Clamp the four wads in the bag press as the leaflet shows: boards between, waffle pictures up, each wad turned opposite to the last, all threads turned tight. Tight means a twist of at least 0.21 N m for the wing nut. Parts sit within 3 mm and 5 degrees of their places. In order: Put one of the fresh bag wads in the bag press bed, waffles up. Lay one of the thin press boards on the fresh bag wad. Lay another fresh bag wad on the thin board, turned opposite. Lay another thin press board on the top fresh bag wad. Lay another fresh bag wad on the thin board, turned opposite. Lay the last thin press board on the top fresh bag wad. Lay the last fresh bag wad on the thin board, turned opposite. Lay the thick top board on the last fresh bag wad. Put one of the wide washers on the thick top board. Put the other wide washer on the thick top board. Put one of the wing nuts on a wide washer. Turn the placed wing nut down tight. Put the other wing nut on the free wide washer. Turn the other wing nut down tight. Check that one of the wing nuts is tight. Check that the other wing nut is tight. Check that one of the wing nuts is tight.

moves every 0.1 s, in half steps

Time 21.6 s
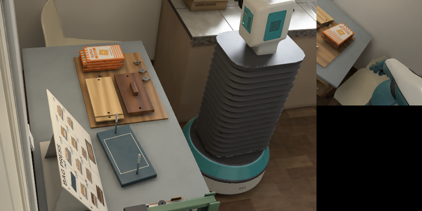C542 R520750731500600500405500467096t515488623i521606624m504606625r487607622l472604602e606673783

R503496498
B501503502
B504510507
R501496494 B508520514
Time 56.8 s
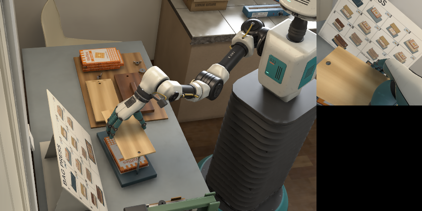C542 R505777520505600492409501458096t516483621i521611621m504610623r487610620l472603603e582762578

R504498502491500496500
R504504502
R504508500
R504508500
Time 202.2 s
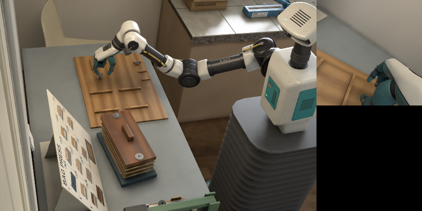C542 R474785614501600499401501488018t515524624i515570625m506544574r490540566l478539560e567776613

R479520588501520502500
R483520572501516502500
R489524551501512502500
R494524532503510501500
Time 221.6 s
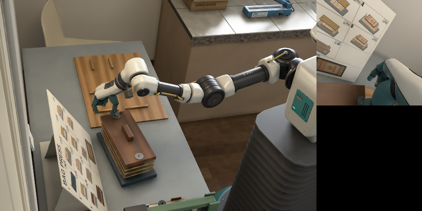C542 R482775542500600500400500502025t517518625i515573626m507544574r490541565l479539560e580754559

R511452533501510502500t498505500
R517466558500518500500t499503499i500496499
R522490585500526500500t500507498i501491498m500500498r500500499l500500498
R527506604502534499500t499501500i499500500m500500501r500500501l500500499
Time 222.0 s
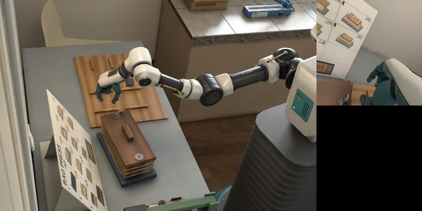C542 R484768553499600500401499514016t515524624i516567625m507544573r490541565l479539559e579757563

R531516610501536497500i499503501l500500501
R533516614500538500500l500500501
R533516614500538500500t500499500
R533516611502538499500
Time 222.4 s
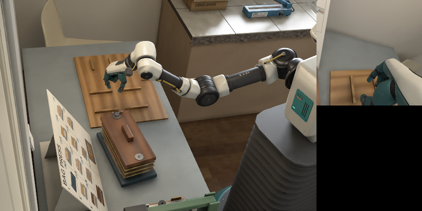C542 R489772576499600500408499539018t515524624i515570626m507544575r490541566l479539560e579768575

R532516609502536499500
R531518610502536499500
R530518613500538500500
R530516613500538500500
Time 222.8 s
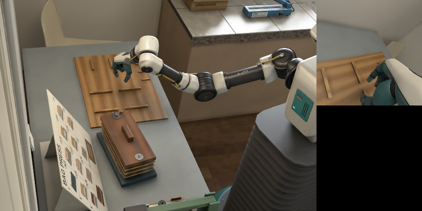C542 R495777599499600500421499561018t515523624i515570626m507544575r490541566l479539560e581774590

R532516612501536497500
R532516612502536499500
R532516612500538500500
R532516609500538500500
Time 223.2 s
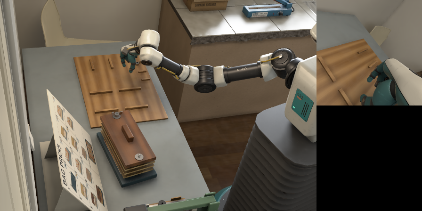C542 R500781621500600500439500579019t515523624i515570626m507544575r490541566l479539560e584775606

R532516612502538499500
R532516612502538499500
R532516612500538500500
R531516610500536500500
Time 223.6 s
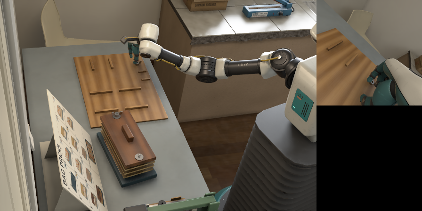C542 R506785644501600500463500593019t515523624i515570626m507544575r490541566l479539560e588773620

R528516598500532500500
R524518581503528501500
R520522558503520501500
R515526540500514500500
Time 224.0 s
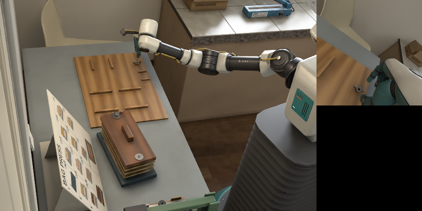C542 R510790662501600500481500598019t515523624i515570626m507544575r490541566l479539560e590770628

R508516521500508500500
R507506507
hold
hold
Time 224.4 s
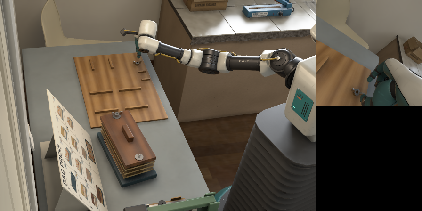C542 R511793665501600500485500599019t515523624i515570626m507544575r490541566l479539560e591771629

hold
R503518498
R504540495
R504548495
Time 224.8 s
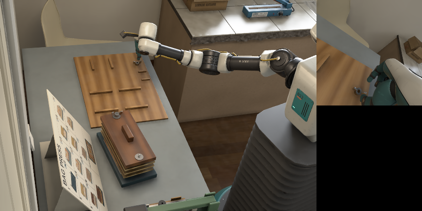C542 R511797664501600500485500599019t515523624i515570626m507544575r490541566l479539560e592772629

R505536497499500503500
R504528500
R504520500
R503516498
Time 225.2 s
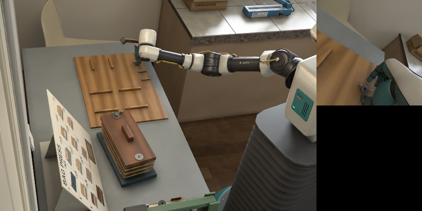C542 R511804664500600500485500599019t515523624i515570626m507544575r490541566l479539560e594775630

R503512498
hold
hold
hold
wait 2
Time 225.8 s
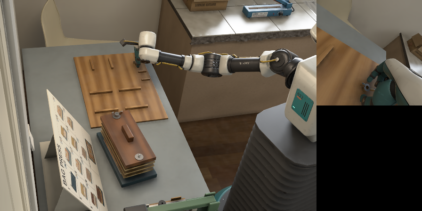C542 R511806664500600500485500599019t515523624i515570626m507544575r490541566l479539560e595776630

Rt500505500i500494500
hold
Ri500494500
Rt500504500i501494500
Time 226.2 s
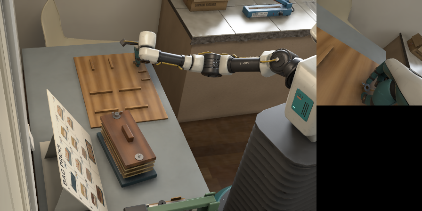C542 R511806664500600500485500599011t515528624i515564626m507544575r490541566l479539560e595776630

Rt500504500i501494500
Rt500504500i501494500
Rt500499500i500498499
Rt501506498i501493497m500500499r500500499l500500499
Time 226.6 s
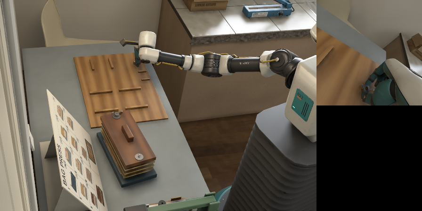C542 R511806664500600500485500599007t515529624i516559626m507544575r490541566l479539560e595776630

Rt501513496i502487495m500500497r500500497l500500497
Rt502518494i503484494l501500497
Rm500500497r500500497
Rm500500497r499500497l501501498
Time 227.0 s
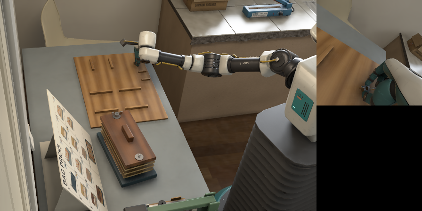C542 R511806664500600500485500599004t514532623i517558625m507544571r491541563l479539556e595776630

Rt503515495m500500497l501500498
Rm500500497r500500497l500500498
hold
Rm500500497r500501497l500500498
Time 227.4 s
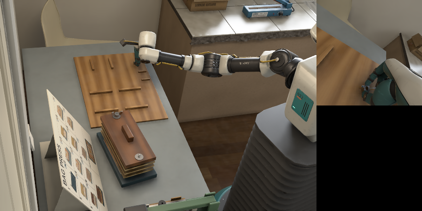C542 R511806664500600500485500599004t515532623i517558625m507544568r490540560l479540554e595776630

R504492500
R504486500m500500497r500501498l500501498
R504480500
R503476498m500501497r500501498
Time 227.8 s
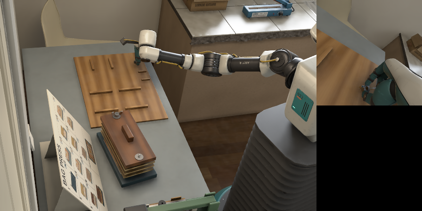C542 R511804664500600500485500599004t515532623i517558625m507544564r490542557l478540552e595775630

R502470499
R502462499t504515495r499501499l500501499
R502452496500498500500
R501442490500496500500
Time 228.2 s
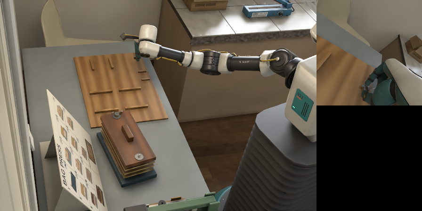C542 R511796664500600500484500599005t516532623i517558625m507545563r490542556l478541551e593773630

R494434468500488500500
R485432446500480500500
R478436422500472500500
R474442408500466500500
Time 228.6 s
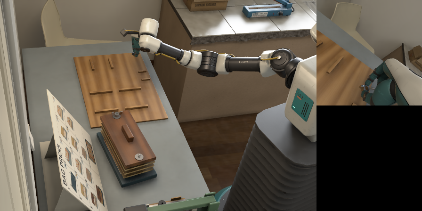C542 R507784652500600500469500595005t516532623i517558625m507545563r490542556l478541551e589771625

R472446402500464500500
R470448403500464500500
R470448403500464500500
R469448401500462500500
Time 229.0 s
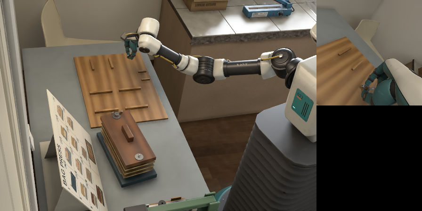C542 R501774632500600500446500584005t516532623i517558625m507545563r490542556l478541551e583770612

R471448400500462500500
R475452398498462501500
R482464396498462501500
R492478392500460500500
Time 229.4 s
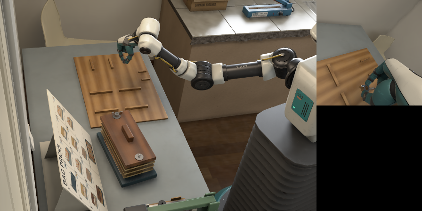C542 R496766612500600500426500567005t516532623i517558625m507545563r490542556l478541551e578767598

R500490390500460500500
R504494389498460501500
R506496388498460501500
R506496388500460500500
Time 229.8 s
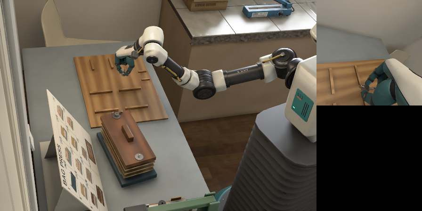C542 R496766589500600500410500544005t516532623i517558625m507545563r490542556l478541551e579769587

R506496388500460500500
R505496386498460501500
R506496388498460501500
R506496388500460500500
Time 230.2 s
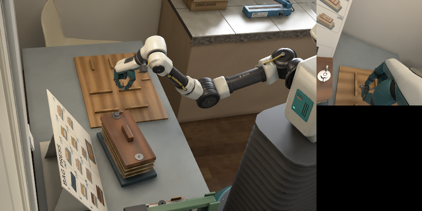C542 R497766567500600500401500517005t516532623i517558625m507545563r490542556l478541551e581770574

R509496389500460500500
R510496388500460500500
R519496390498462501500
R529496391498462501500
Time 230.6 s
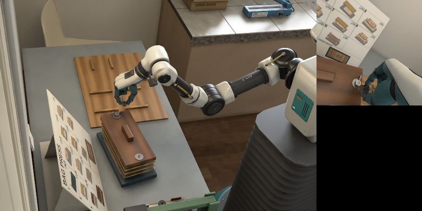C542 R500766544500600500401500490005t516532623i517558625m507545563r490542556l478541551e583768562

R536496391500464500500
R539496391500464500500
R540496393499464498500
R540496393497464499500
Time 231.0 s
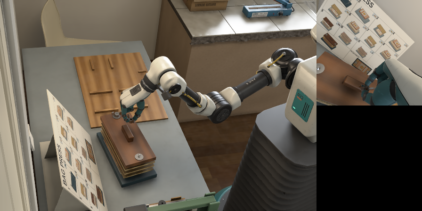C542 R507766522500600500406500465005t516532623i517558625m507545563r490542556l478541551e588767551

R540496393498462501500
R540498393500464500500
R536500407500468500500
R530504423498474501500
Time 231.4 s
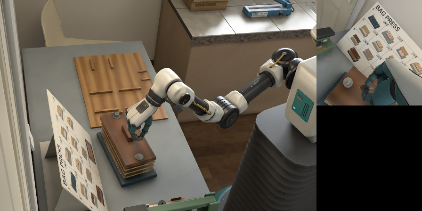C542 R514766502500600500417500444005t516532623i517558625m507545563r490542556l478541551e593764541

R522514444498480501500
R516520462500486500500t504515495
R511516479
hold
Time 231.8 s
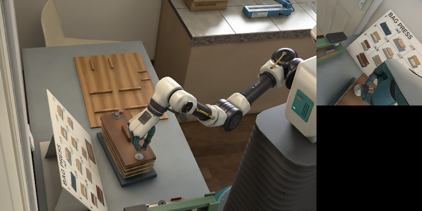C542 R517770496500600500422500437005t518532624i517558625m507545563r490542556l478541551e595764538

R503496498
hold
hold
R500506500
R497516499
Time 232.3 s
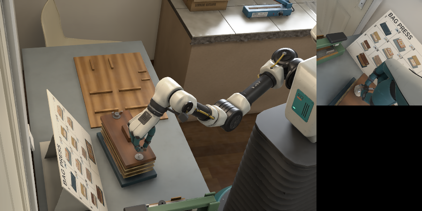C542 R517770495500600500422500437005t518532624i517558625m507545563r490542556l478541551e596764538

R494520499t501515495
R497514499
R500512500
R502510499
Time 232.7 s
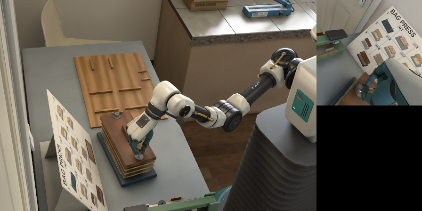C542 R516774495500600500422500437005t517532624i517558625m507545563r490542556l478541551e596766539

R502506499
R503504501
R503504501
R503504501
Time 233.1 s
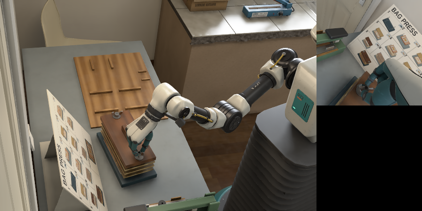C542 R515776495500600500422500437005t517532623i517558625m507545563r490542556l478541551e596767539

R503504498
R503506498
R503504498
R502500499
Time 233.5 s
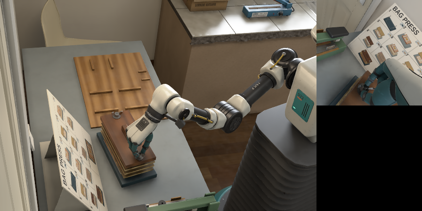C542 R516777495500600500422500437005t517531624i517557625m507545563r490542556l478541551e596768539

Rt501517495i501487495
hold
hold
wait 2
Rt501509498i501493498
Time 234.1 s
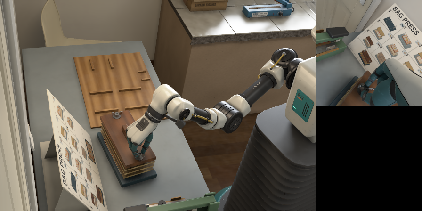C542 R516777495500600500422500437005t517531624i516557625m507545562r490542556l478541551e596768539

Rt500500499i501500500
Rt500498500i500502500
Rt500496500i499504500
R503498501t500491500i499513500m500500502r500499502l500499501
Rt499482500i499519500m500497504r501497503l501497503
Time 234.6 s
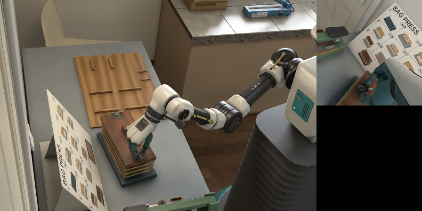C542 R515778495500600500422500437014t517525624i516563625m507545563r490542556l478541551e596768540

Rt499489500m500500505r500499506l501498505
Rt499495500i500509500m500500506r500499504
Rt499500500m499500506
Rm499500505r500500502l500500502
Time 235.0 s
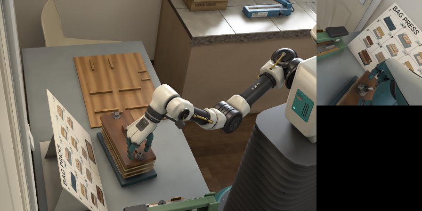C542 R515778496500600500422500437032t516514624i515579625m507544570r490540562l479539556e596768540

Rm500500504r500500502
Rm500500502r500500502l500500502
Rr500500502l501500502
Rr500500502
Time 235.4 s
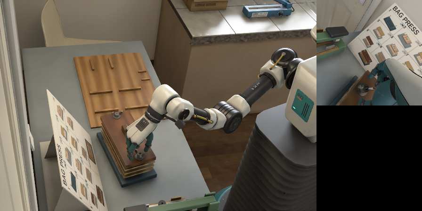C542 R515778495500600500422500437032t515514624i515579625m506544574r490540565l479539559e596768540

hold
Rr500500501
hold
R501496497
R495492489
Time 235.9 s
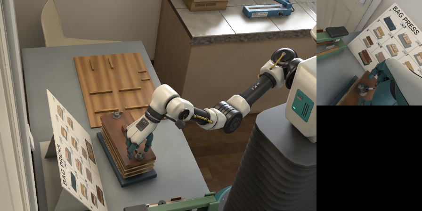C542 R515778495500600500422500437032t515514624i515579625m506544574r490540566l479539559e596768539

R489488479
R494488468
R502492461
R495496461
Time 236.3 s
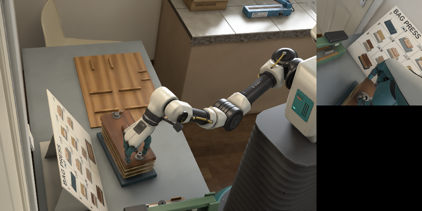C542 R514776490500600500422500437034t515513624i515579625m506544574r490540566l479539559e596762537

R478496469
R467496488t501503500
R465496508
R474498526t500504500
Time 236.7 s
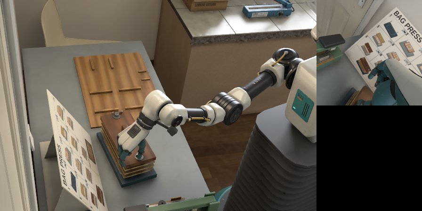C542 R508777486501600500422501437034t517513624i515579625m506544574r490540566l479539559e592754537

R487496536t499504500
R508498540t498502500
R527498533t497500500
R540498515t496498500
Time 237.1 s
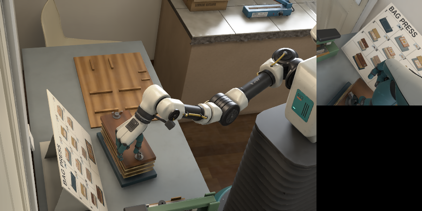C542 R508777493500600500422500437027t515519624i515579625m506544574r490540566l479539559e592760540

R543498494t498496500
R535498473t500495500
R521498461
R500498458t504498501
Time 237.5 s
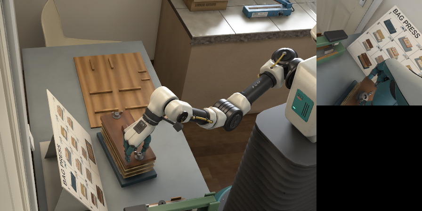C542 R514777491500600500422500437034t511512624i515579625m506544574r490540566l479539559e596763538

R481496465
R467496485t504503500
R463496504t503505500
R472496522t501506500
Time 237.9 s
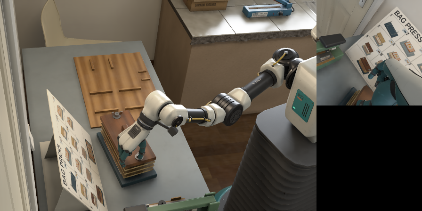C542 R508777486500600500422501437035t519511625i515579625m506544574r490540566l479539559e593754537

R484496536t497505500
R505498539
R524498535t495501500
R539500518t495498500
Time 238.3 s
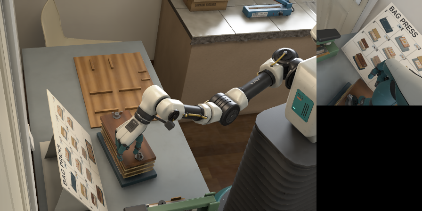C542 R508777493500600500422500437027t516520624i515579625m506544574r490540566l479539559e592759540

R544498499t497495500
R537498477t499494500
R525498464t502495500
R502498458t504497500
